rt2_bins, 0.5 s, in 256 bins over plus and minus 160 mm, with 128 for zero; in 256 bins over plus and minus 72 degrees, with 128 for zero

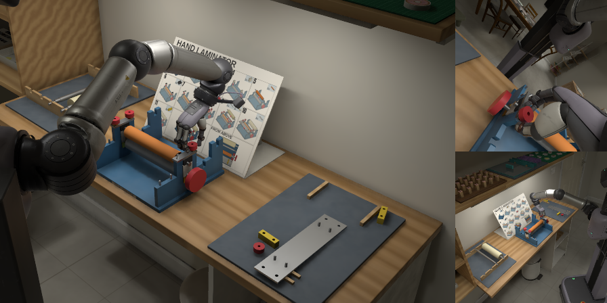R 429 -395 1000, 0 0 -100, -60 80 0, 29, tips 13 18 105, 20 60 105, 5 60 105, -8 34 55. Base. Camera -820 -395 1779, 84 -6 -54, -6 -100 2

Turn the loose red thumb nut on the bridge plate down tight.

0 128 128 128 128 128 125 231 128 133 128 128 124 128 128 123 128 128 128 128 128 128 128
